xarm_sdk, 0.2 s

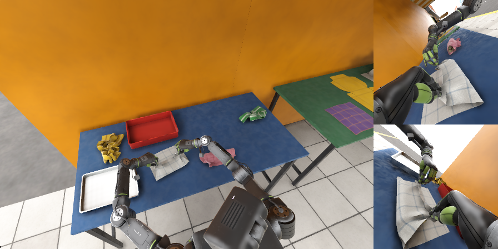R 642 45 856, 15 38 -91, 34 85 41, 0, tips 15 47 124, 22 52 126, 2 46 125, -12 47 122, -28 88 110. L 610 218 855, 12 -38 -92, -25 88 -40, 0, tips 13 -40 125, 21 -50 126, 4 -49 125, -12 -47 122, -27 -49 109. Base. Camera -25 188 1909, 64 -19 -74, -30 -95 -2
right.set_servo_cartesian([642.4, 44.9, 856.4, 155.7, -0.4, 158.4])
right.set_gripper_position(0)
right.move_thumb(14.6, 46.9, 124.4)
right.move_index(21.5, 51.9, 126.1)
right.move_middle(2.5, 46.1, 125.1)
right.move_ring(-12.2, 46.6, 121.7)
right.move_little(-27.7, 88.1, 109.6)
left.set_servo_cartesian([610.0, 218.1, 854.6, -156.5, 0.3, -163.7])
left.set_gripper_position(0)
left.move_thumb(13.4, -40.0, 125.0)
left.move_index(21.2, -50.4, 125.6)
left.move_middle(3.8, -49.2, 125.3)
left.move_ring(-12.5, -46.9, 121.7)
left.move_little(-27.3, -49.3, 109.0)
base.move(0.0, 0.0, 0.0)

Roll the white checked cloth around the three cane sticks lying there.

right.set_servo_cartesian([643.7, 45.8, 855.0, 155.7, -0.5, 158.4])
right.move_thumb(19.0, 74.9, 111.1)
right.move_index(18.9, 32.0, 117.8)
right.move_middle(4.6, 38.9, 120.9)
right.move_ring(-12.3, 47.3, 121.8)
right.move_little(-27.6, 88.0, 109.8)
left.set_servo_cartesian([611.1, 218.2, 853.0, -157.1, -0.2, -163.8])
left.set_gripper_position(1)
left.move_thumb(18.6, -70.9, 110.7)
left.move_index(19.2, -32.4, 118.0)
left.move_middle(4.7, -41.3, 120.9)
left.move_little(-27.1, -49.6, 109.0)
base.move(0.1, 0.1, 0.0)
